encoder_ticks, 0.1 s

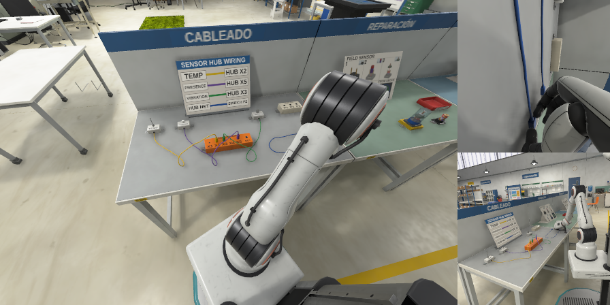R joints 78 23 121 -17 -32 -42, 217 -661 7, -25 -76 -59, 95 -31 -1, 12, tips 24 43 155, 24 91 157, 9 61 105, -14 57 94, -30 55 85. Torso joints 447. Base. Camera 4 112 659, 53 -35 -77, -55 -84 0
2936,2314,3430,1857,1681,1568,12,24,43,155,24,91,157,9,61,105,-14,57,94,-30,55,85,447,0,0,2048

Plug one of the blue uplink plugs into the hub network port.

2937,2323,3428,1865,1674,1565,12,24,43,154,24,91,156,9,62,105,-14,58,94,-30,55,85,447,0,0,2048
